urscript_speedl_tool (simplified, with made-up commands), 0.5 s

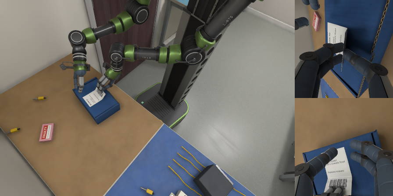R -288 691 454, -16 87 -48, -47 36 81, 21, tips 0 -20 145, 12 19 147, -12 19 147. L -180 718 471, -56 66 -50, 49 75 44, 0, tips 0 5 144, 12 -7 146, -12 -6 146. Base. Camera 1620, 8 85 51, 100 -10 0

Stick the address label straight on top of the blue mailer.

right: speedl(in_tool([-0.039, -0.078, 0.059, 0.00, 0.00, 0.00]), a=5)
right: rq_move(213)
right: set_thumb([0.000, 0.000, 0.000])
right: set_index([0.000, 0.000, 0.000])
right: set_middle([0.000, 0.000, 0.000])
left: speedl(in_tool([0.000, 0.000, 0.000, 0.00, 0.00, 0.00]), a=5)
left: rq_move(242)
left: set_thumb([0.000, 0.041, 0.013])
left: set_index([0.000, -0.040, 0.014])
left: set_middle([0.000, -0.042, 0.015])
set_base([0.000, 0.000, 0.000])
